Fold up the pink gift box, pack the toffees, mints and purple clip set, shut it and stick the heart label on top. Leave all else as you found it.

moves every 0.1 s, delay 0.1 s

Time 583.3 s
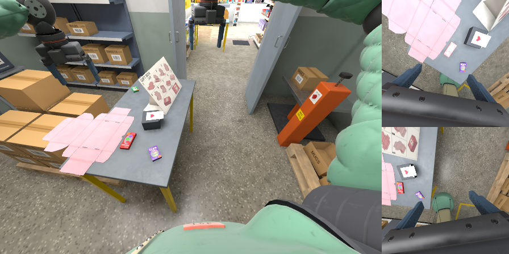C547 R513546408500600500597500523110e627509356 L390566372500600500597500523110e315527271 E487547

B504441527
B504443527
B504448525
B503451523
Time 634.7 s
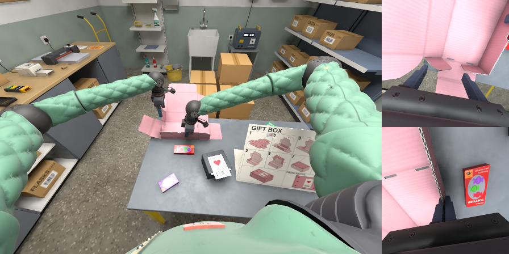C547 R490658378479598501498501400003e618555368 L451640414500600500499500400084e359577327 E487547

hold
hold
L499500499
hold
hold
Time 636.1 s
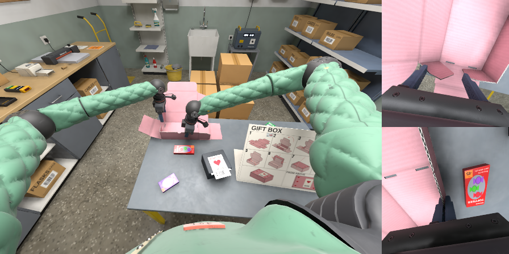C547 R490658379479598501498501400003e618555368 L451650412500600501498501400085e358582326 E487547

L499506481
L499508482
L499509484
L499510485
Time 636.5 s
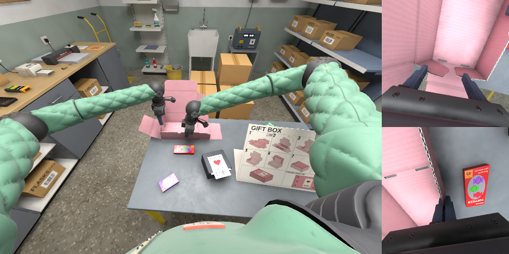C547 R490658379479598501498501400003e618556369 L451650405500600502498502400084e355582323 E487547

L499511486
L499510487
L499509491
hold
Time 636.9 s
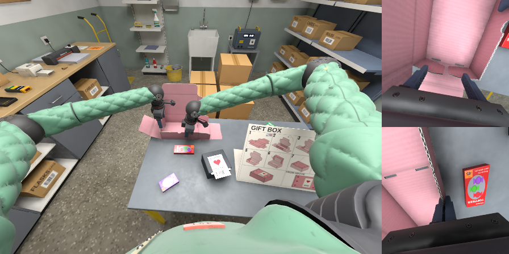C547 R490658379479598501498501400003e618556369 L451651401500600502498502400081e353583322 E487547

hold
R499499499500500500500
hold
hold
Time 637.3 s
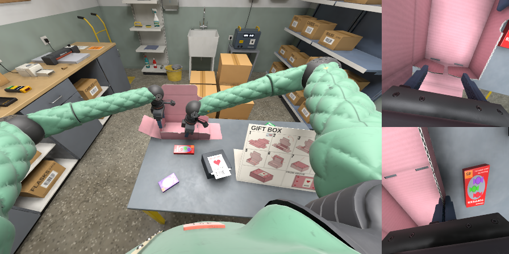C547 R490658379479598502498501400003e618556369 L451651400499600501498501400081e353583321 E487547

hold
R499499499500500500500
hold
hold
hold
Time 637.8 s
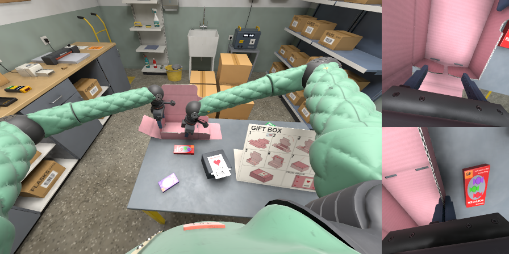C547 R490658379479598502498502400003e618556369 L451651400499600501498501400082e352583321 E487547

R499499499500500500500
hold
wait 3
R499499499500500500519
hold
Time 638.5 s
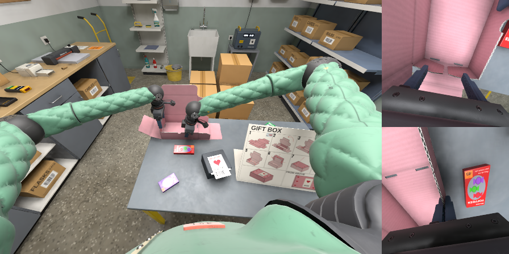C547 R490658379479598503498503400003e618556369 L451651400499600501498501400082e353583321 E487547

R499499499499500500500
hold
hold
hold
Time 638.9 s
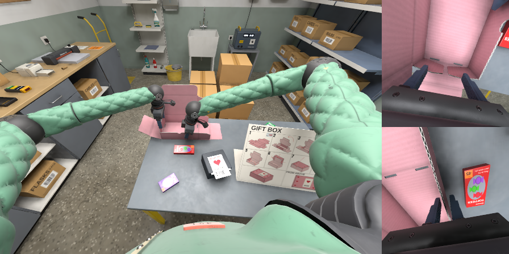C547 R490659379479598502498502400022e618556369 L451651400499600500498500400082e353583321 E487547

R501491499499500500500
R504479499498500500500
R509471498499497499496
R514471495501493498500
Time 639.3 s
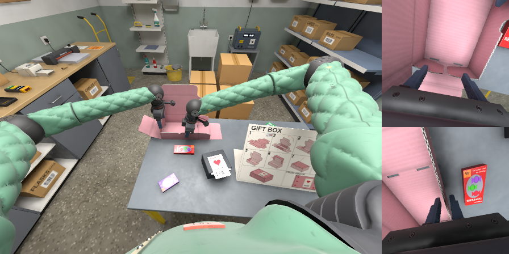C547 R491655379479598501498501400022e619554368 L451651400499600500498500400082e353583321 E487547

R518478492501489498490e512486493 Le504508501
R520487490502485497500e511490493
R521494488502483497496e510494493
R522496489502482497500
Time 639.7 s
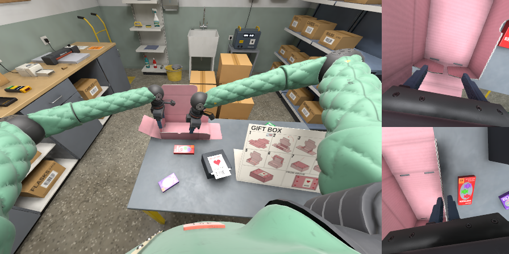C547 R499645376482598500514502401012e626548364 L451651400499600500498500400083e353583321 E487547

R522499489502482496494
R522502490503483496500
R522505490503482497500
R522510492502482497500
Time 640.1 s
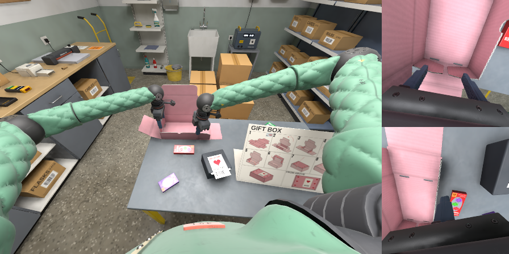C547 R508645372487599499540505409000e633546360 L451651400499600500498500400082e353583321 E487547

R522516493502482496500e506502496
R522520495502483496500e505502497
R517525497502486497500
R508529499502490499500
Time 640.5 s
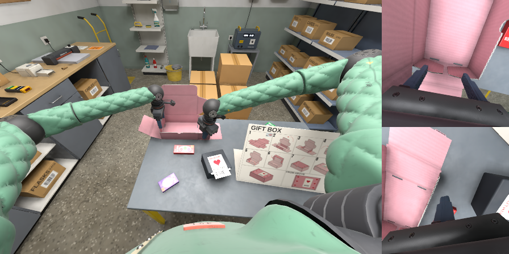C547 R518652369492600500563505423000e637546356 L451651400499600500498500400082e352583322 E487547

R503523508502491500500
R504512521502489500500
R503502529503486501500e493498504
R498499530504484501500e490495507
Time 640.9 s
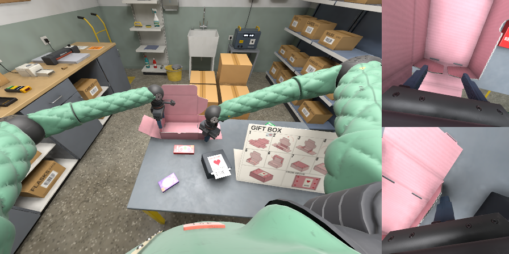C547 R521662374492600501575507434000e637550357 L451651400499600500498500400082e352583321 E487547

R492499529504483501500
R486499529504482501500
R482499524504482501500
R478498518504482500500
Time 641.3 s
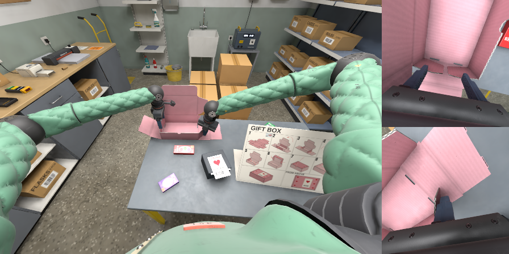C547 R519663387490599504589511456000e633549360 L451651400499600500498500400082e352584321 E487547

R475498511504483500500e475499516
R472498505505483501500e473499516
R474499496504484500500e476500514
R475498487504485500500e479501512
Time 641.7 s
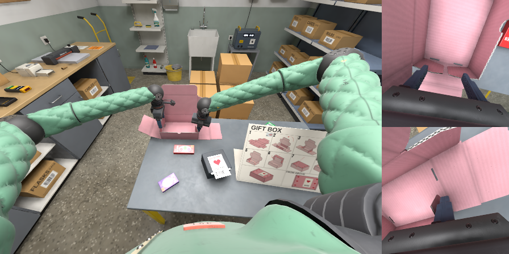C547 R508662393488599507598514482000e624547365 L451650400499600500498500400082e352583321 E487547

R478499482503489500500e482503510
R484498480501495500500e485502508
R489498484
hold
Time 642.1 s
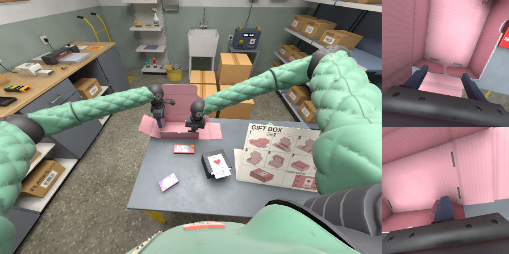C547 R500662386487599509599514499000e617547369 L451650400499600500498500400083e353583321 E487547

R504500504500500500500
R515499519
R526500522
R536500513501500501500
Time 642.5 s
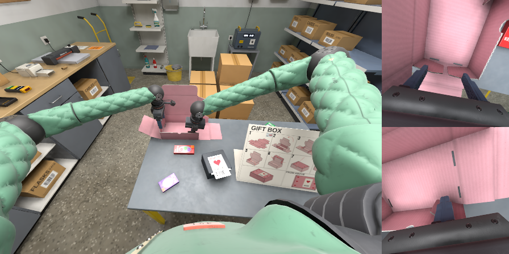C547 R501662388486599509599514499000e619547368 L451651400499600500498500400083e353584321 E487547

R539498504502498504500e536501478
R540495504503496509500e547502469
R538493506505495513500e552507462
R537493507505495515500e550509459
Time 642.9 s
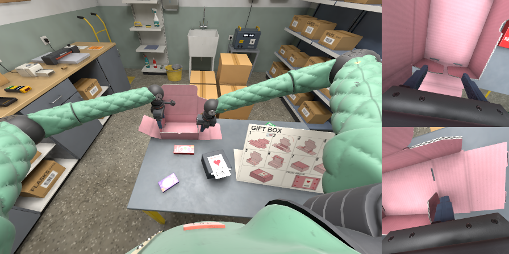C547 R517662393479597511598521502000e636547357 L451651400499600500498500400082e353583321 E487547

R527495505504495512500
R512497503
hold
hold
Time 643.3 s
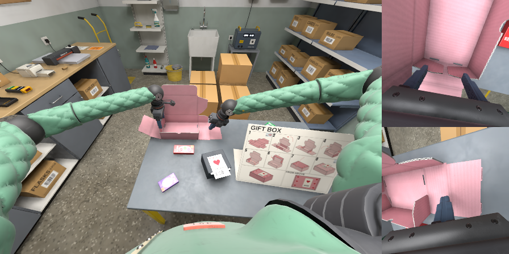C547 R528660396463592514593536510000e651550344 L450651400499600500498500400083e352584322 E487547

hold
hold
hold
R500498498
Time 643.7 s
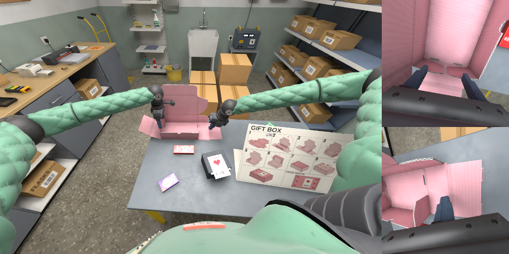C547 R528660396463592514593536510000e652550344 L450651400499600500498500400082e352584321 E487547

hold
hold
hold
R503499509505497506500
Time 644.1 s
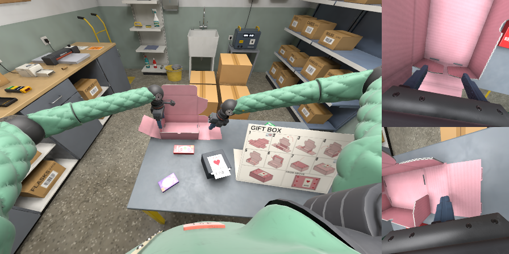C547 R529660395463592514593536510000e652550344 L450651400499600500498500400082e352584321 E487547

R507499518509494512500
R510500522511493514500
R509500525511493515500
R505499530510494512500
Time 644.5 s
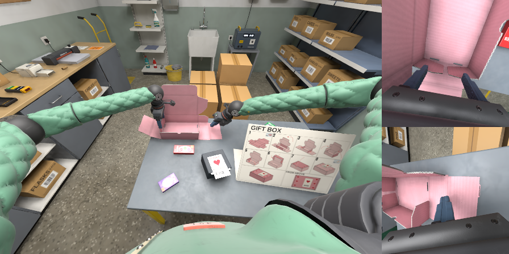C547 R532660403447582521584549523000e657553338 L450651400499600500498500400082e352584322 E487547

R503498536510494510500
R497498539509493508500e490515511
R491498539508494505500
R482498523505496503500e485523514
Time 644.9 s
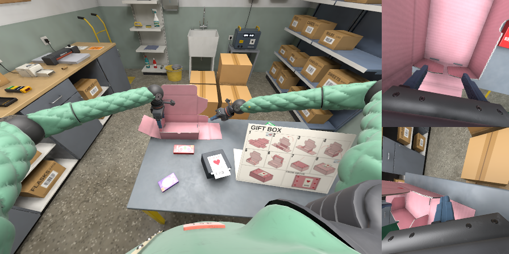C547 R532659420434570526574556538000e657557338 L450650400499600500498500400082e352583322 E487547

R476498499e487515512
R480499480501501499500e492498509
R486498469500503498500
R488497468499504497500e496495504
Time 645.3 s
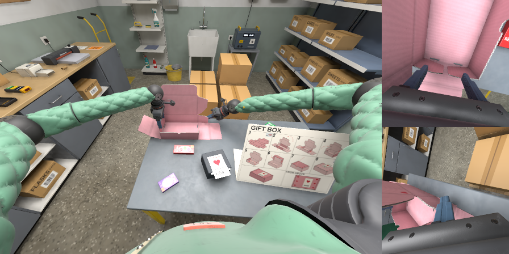C547 R524660418433569527573555540000e653561342 L450651400499600500498500400082e352583321 E487547

R485499474498505495500e498508502
R483501477498506494500e496517503
R478502477498509493500e491519508
R473503478497511492500
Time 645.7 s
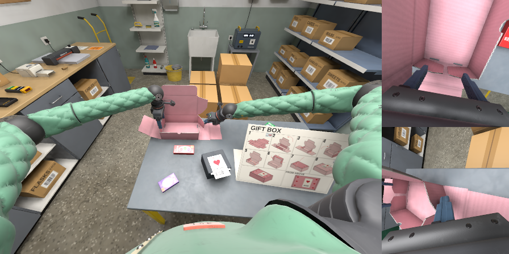C547 R518661408440574530580551533000e653563341 L450651400499600500498500400082e352584321 E487547

R467502487497512491500
R465500498497513490500
R468499508497512491500
R476499514497509493500
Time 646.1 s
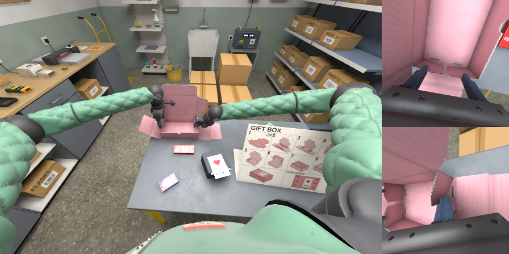C547 R504661404457583536590540514000e643570350 L450651400499600500498500400082e352584321 E487547

R482499516498506495500
R485498517499504496500e472498520
R491497511
hold
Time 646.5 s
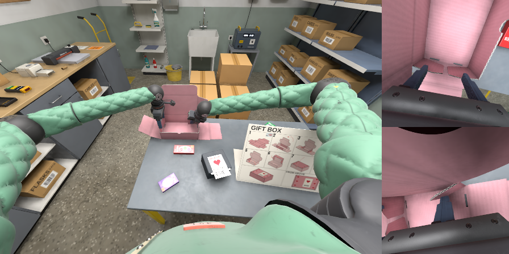C547 R497661411467587537594534505000e631570360 L451651400499600500498500400082e353583321 E487547

R510499491496499503500
R522499481491498506500
R533498484489497507500
R536496495489497507510
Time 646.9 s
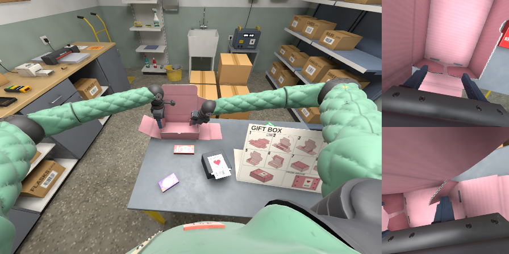C547 R504661407461588529592539504000e636569356 L451651400499600500498500400083e353583321 E487547

R531491498488502504506
R524485495488508500508e511487492
R515481491489512496500
R510481489490514494507
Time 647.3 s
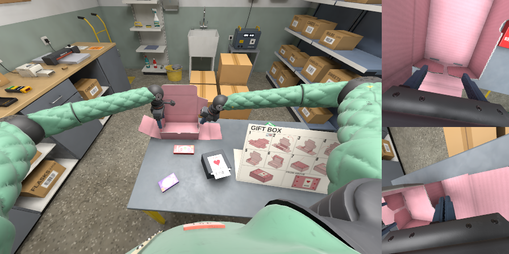C547 R516657406459590517590542491002e646564348 L450651400499600500498500400083e352584321 E487547

R507482488491514493500
R507482487490515493506
R505484490491516494500
R502487492492516495508
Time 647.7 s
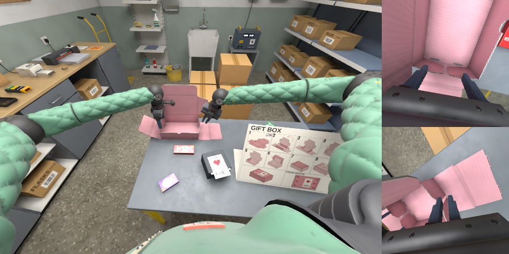C547 R520649401471595511589531465014e647559348 L451651400499600500498500400082e352584321 E487547

R497490493494516495500
R495491495495516495508e487495512
R494492496495517496500e485494513
R493493497495518496509
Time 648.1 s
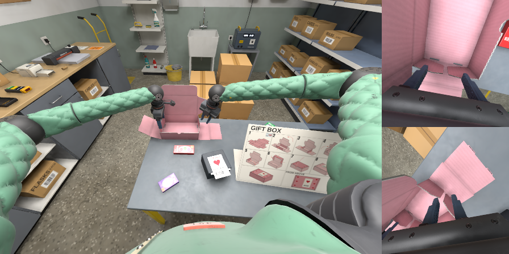C547 R519646399480598508579521442030e644557351 L451651400499600500498500400083e352584321 E487547

R492494496495517496500
R492494497496517497508
R492495497496518497500
R491495498496518496509
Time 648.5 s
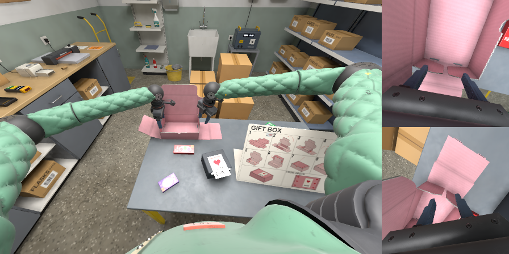C547 R516643398487599506561512422047e639555355 L451651400499600500498500400082e352583321 E487547

R491495498496517496500
R491496498496517497509
R493498499497518497500e484499511
R494500499498518497510
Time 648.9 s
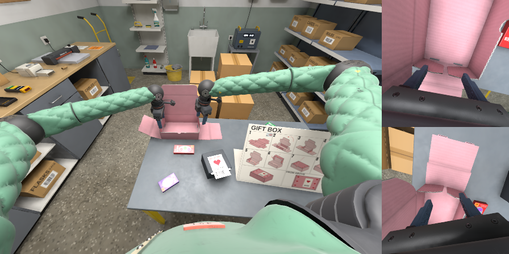C547 R512642397493600502538504408065e633555359 L451651400499600500498500400082e353583321 E487547

R494501499498517497500
R495503499498518497509
R495504500499518497500
R495504500500517498500
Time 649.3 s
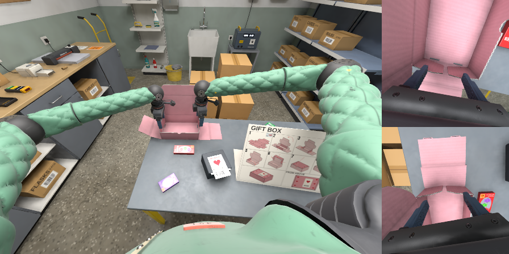C547 R510644397498600500512500401084e629555362 L451651400499600500498500400082e353584321 E487547

R497503500500512499500
hold
hold
hold
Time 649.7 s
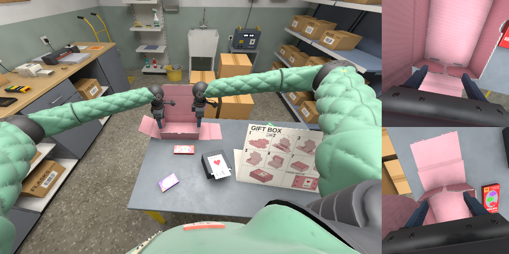C547 R510645398499600500498500400084e627556364 L451651400499600500498500400082e353584321 E487547

R499498499
hold
R498498499
R498498499
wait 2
R499505499
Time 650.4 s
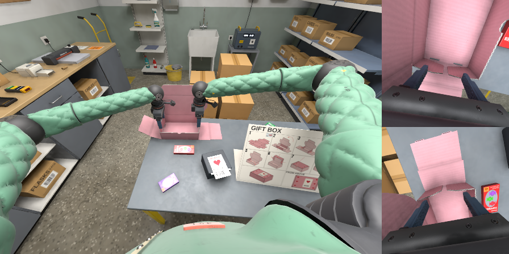C547 R509645398499600500498500400084e627556364 L451651400499600500498500400082e353584321 E487547

R500512499
R500514499e493505504
R500514499e493505504
R499511499
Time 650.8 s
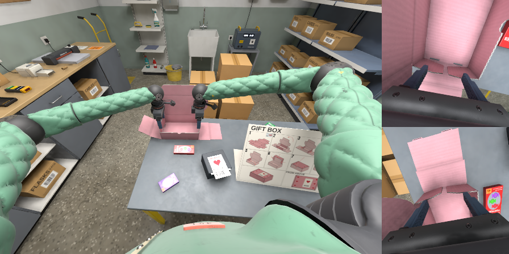C547 R509649398499600500498500400084e626558364 L451651400499600500498500400082e353584321 E487547

R499509499
R500508499
L500506498
R500508499 L500495498
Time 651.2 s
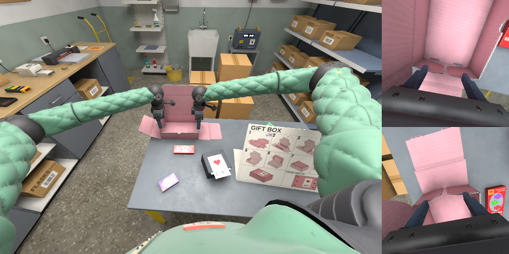C547 R509651398500600500499500400083e625558365 L451651400499600500498500400082e353584322 E487547

L499482498500500499493
L495473498500495499500
L490472498500489500476
L486480498500485500500
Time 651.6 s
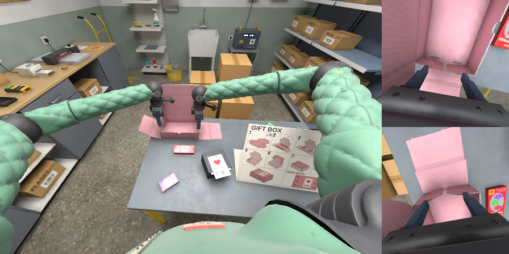C547 R509651398500600501498501400082e625558365 L450645399500600500501500400074e351581321 E487547

L485488497500483500486e493495495
L483492497500481500500
L482493498500481499488
L481494498499481498500
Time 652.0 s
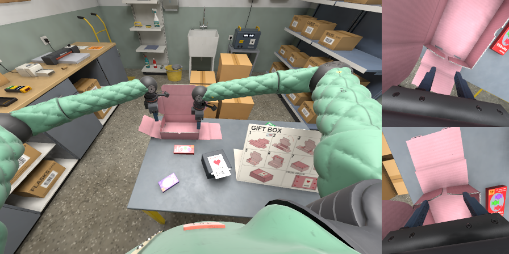C547 R509651398500600501498501400082e625558365 L444639399500600500526500403045e347578318 E487547

L480495498499481498490
L479497499499481496500
L478500499498482494493
L477502499497483493500
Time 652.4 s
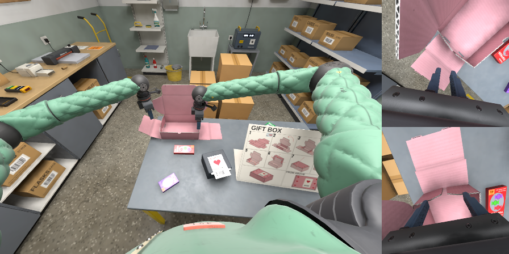C547 R509651398500600501498501400082e626558365 L436637398504600499552497415023e342580312 E487547

L476503500497483492494
L476504500498484491500e488507483
L476504500498484491497
L477504500497484491500
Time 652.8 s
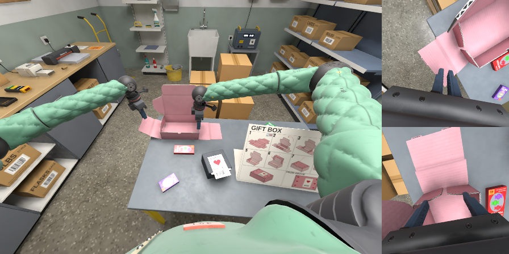C547 R510651398500600501498501400082e626558365 L425639399516599497571486431010e335583303 E487547

L478506500497484492495
L480506501496484492500
L484508501495484492500
L488510501494483492500
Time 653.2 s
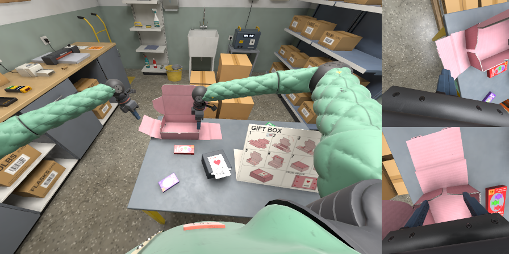C547 R510651398500600500498500400082e626558365 L416642399529596498583473452000e330586295 E487547

L491513500494484492500
L493514501493484492500
L495516500493484493500
L497520500493484493500e503513497
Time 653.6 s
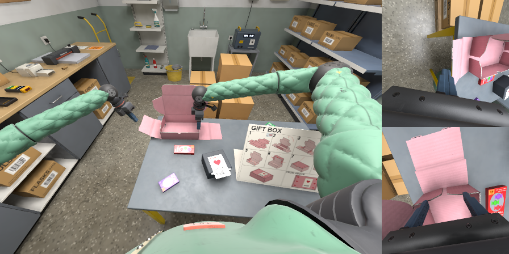C547 R510651398500600500498500400082e626558365 L411647400542591498588459477000e328591290 E487547

L499524499493485493500
L500514500496491496500
hold
hold
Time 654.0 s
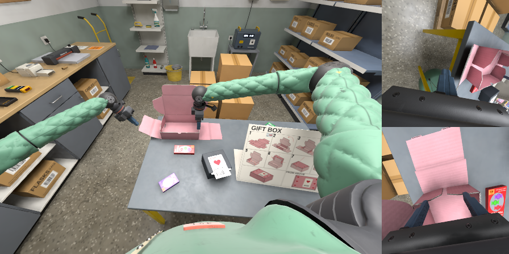C547 R510651398500600500498500400082e626558365 L411656400550587498587450499000e329596287 E487547

hold
hold
R500508498500500500500
L501499499
hold
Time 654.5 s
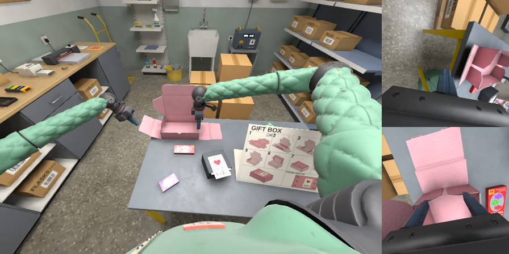C547 R509651398500600501498501400082e626558365 L411656400550587499587450499000e328596287 E487547

R501508498
hold
hold
L515497499
L530494499500500499523
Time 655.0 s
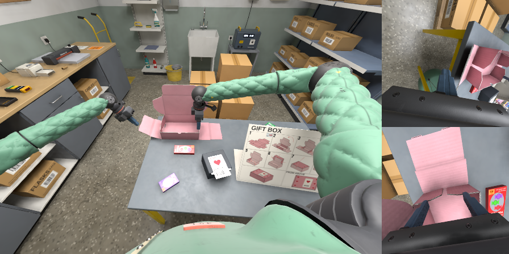C547 R509651398500600501499501400082e626558365 L411656400550587499587450499000e328596287 E487547

L534487499501500498500
L529482499501499497540
L528481499501499495540e507502510
L528484499502499492540e507505508
